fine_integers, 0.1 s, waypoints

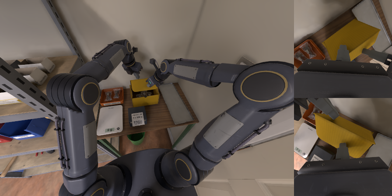R 517 -120 1078, 43 34 -84, 55 -83 -6, 0. L 584 -56 1103, 17 -29 -94, -64 -76 12, 0. Base. Head -11 50. Camera 48 -15 1524, 62 -12 -77, -19 -98 0
51694,-12013,107781,-27067,-7879,-7830,0,58418,-5567,110290,27294,-9745,3810,0,0,0,0,-1932,8796

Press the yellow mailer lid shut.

51162,-12078,105903,-27233,-7873,-7522,0,56963,-5662,109424,27257,-9705,3757,168,53,19,1,-1896,8793
